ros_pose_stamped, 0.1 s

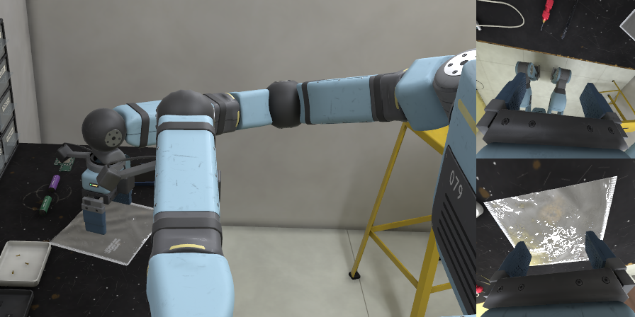R 665 -342 789, 0 0 -100, -32 -95 0, 94. L 509 -45 967, 0 0 -100, 0 -100 0, 94. Camera 471 736 1540, -3 -86 -50, -100 1 5
right_pose: {position: {x: 0.6653, y: -0.3421, z: 0.7887}, orientation: {x: 0.987, y: -0.162, z: -0.001, w: 0.001}}
right_gripper: {position: 0.0940}
left_pose: {position: {x: 0.5092, y: -0.0447, z: 0.9670}, orientation: {x: 1.000, y: 0.000, z: 0.000, w: 0.000}}
left_gripper: {position: 0.0940}

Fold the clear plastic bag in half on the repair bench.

right_pose: {position: {x: 0.6659, y: -0.3413, z: 0.7687}, orientation: {x: 0.986, y: -0.165, z: -0.001, w: 0.001}}
